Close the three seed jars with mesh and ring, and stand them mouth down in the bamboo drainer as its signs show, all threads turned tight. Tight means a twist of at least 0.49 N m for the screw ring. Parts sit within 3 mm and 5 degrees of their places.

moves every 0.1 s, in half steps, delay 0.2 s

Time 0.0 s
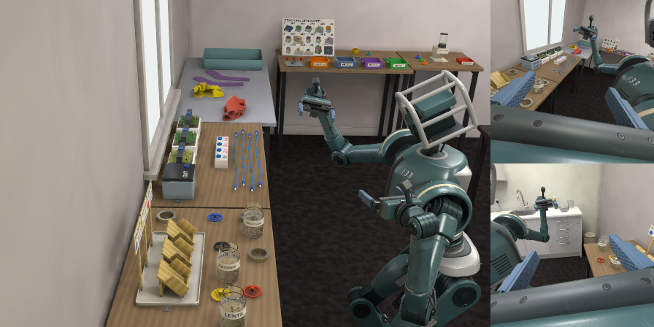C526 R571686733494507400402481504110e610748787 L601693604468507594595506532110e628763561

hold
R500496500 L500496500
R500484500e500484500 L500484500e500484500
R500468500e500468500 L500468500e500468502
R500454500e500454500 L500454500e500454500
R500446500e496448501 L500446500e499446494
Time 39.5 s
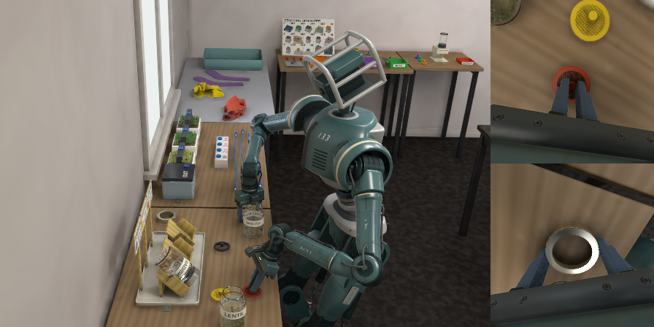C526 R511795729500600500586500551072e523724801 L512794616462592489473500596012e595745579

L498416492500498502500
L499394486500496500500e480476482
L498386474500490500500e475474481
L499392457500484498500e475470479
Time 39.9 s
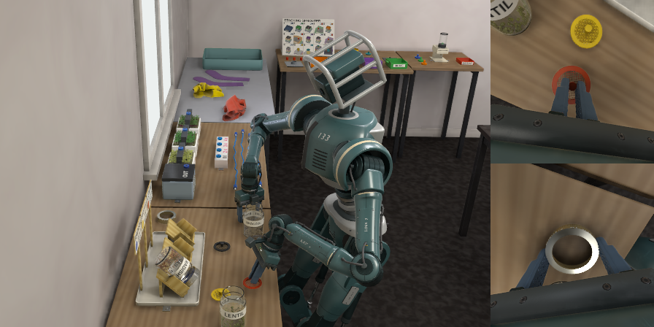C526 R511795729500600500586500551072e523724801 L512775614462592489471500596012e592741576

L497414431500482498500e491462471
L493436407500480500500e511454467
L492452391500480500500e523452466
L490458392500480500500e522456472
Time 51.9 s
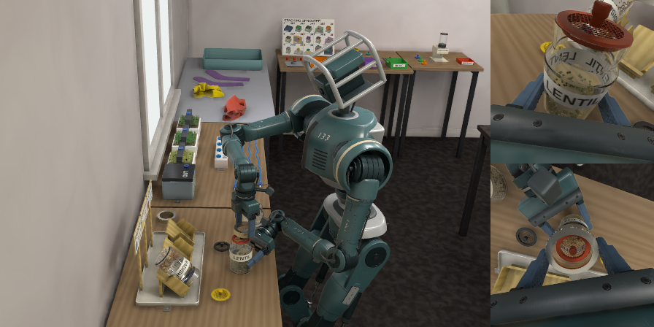C526 R504759649500600500551500414072e493704723 L501787646434535433429500570076e586767626

R498526498
R500524500
R500520500500504500500
R500512500500526500500
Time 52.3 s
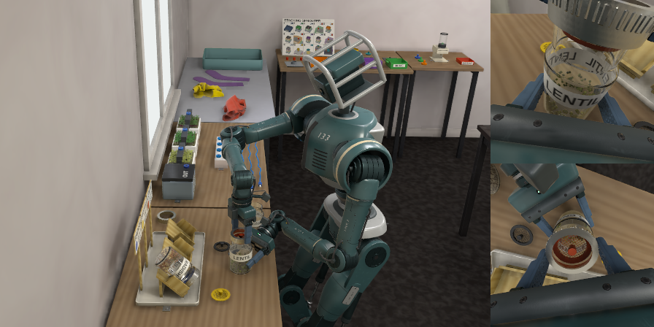C526 R503764648500600500551500414072e494707723 L501787646434535433429500570076e586767626

R500504500500552500500
R500500500500582502500
R500500502502602502500
R500500502502612502500
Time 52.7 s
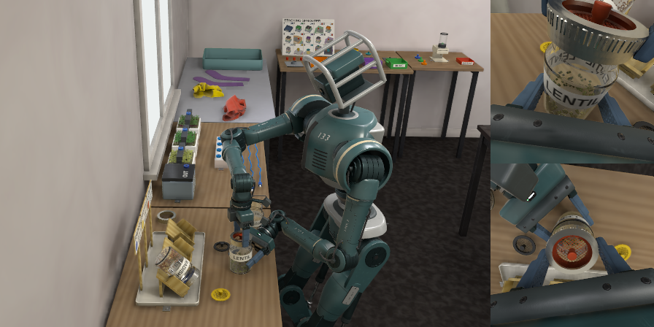C526 R503766648500600500510500400072e494709723 L501787647434534433429500570076e586767626

R500500502502616502500e506522501
R500500500502616502500
R500502502502616500500
R500500502502616500500
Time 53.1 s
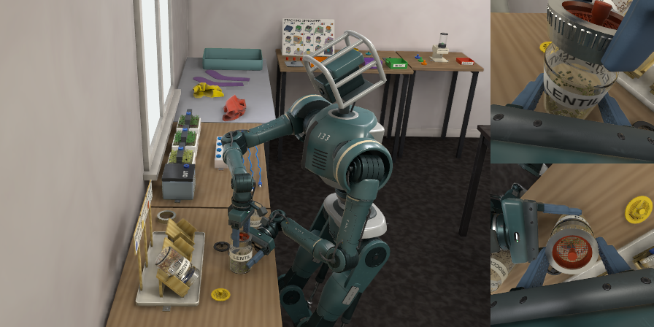C526 R503766648500600500442500419072e495713723 L501787647434535433429499570076e586767626

R500500502502616502500
R500500502502614502500
R500500502502614500500
R500500502502616500500
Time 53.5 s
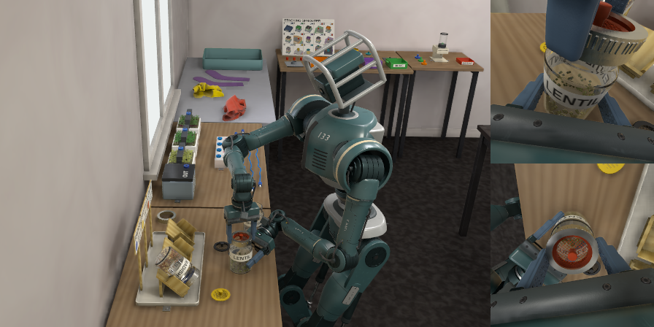C526 R503766648499600499401499488072e496716723 L501787647434535433429500570076e586767626

R500500502502616500500e513528495
R502500500502616500500
R502502500502616500500
R502502500502616500500
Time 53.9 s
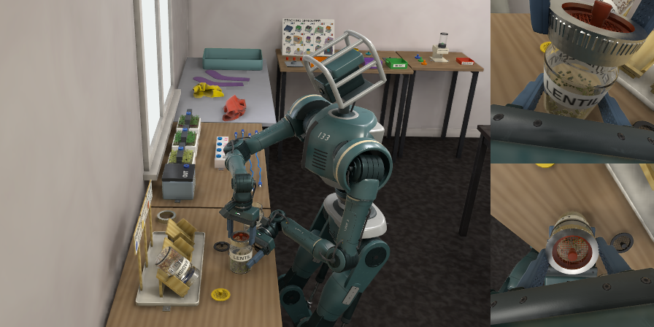C526 R503766648499600499424500565072e498721723 L501787647434535433429500570076e586767626

R502500502502616500500e502504500
R500500502502616500500
R500500502500612498500e498496500
R502500500500594500500
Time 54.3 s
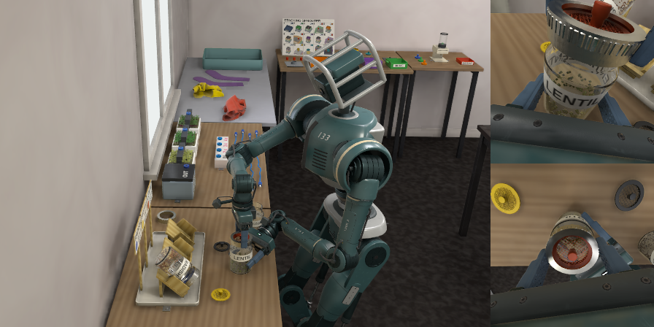C526 R503767648499600500497500600072e500724722 L501787647434535433429500570076e586767626

R502500500500572500516
R502500500500542498500
hold
hold
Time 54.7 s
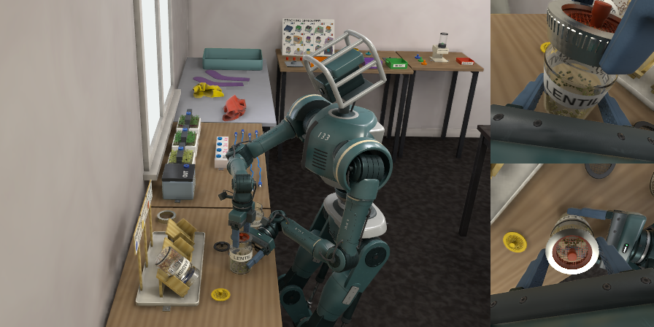C526 R503767648500600500548500588082e500725722 L501787646434534433429500570076e586767626

R500500500502496500500
R500500500500476500500
R500500500500450500500
R498500500500422500500
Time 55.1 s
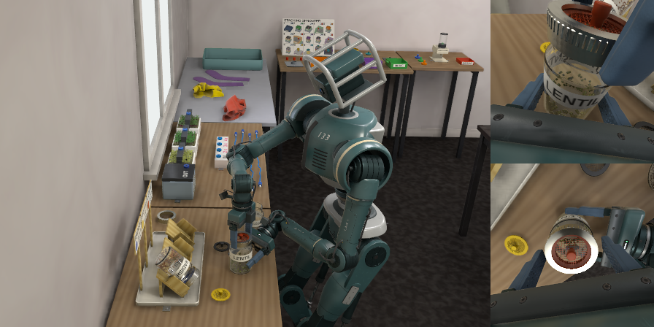C526 R503767648500600500544500590088e500724722 L501787646434534433429500570076e586767626

R498500500500404500500
R500500500500394500500
R500500502500392500500
R500500500500392498500
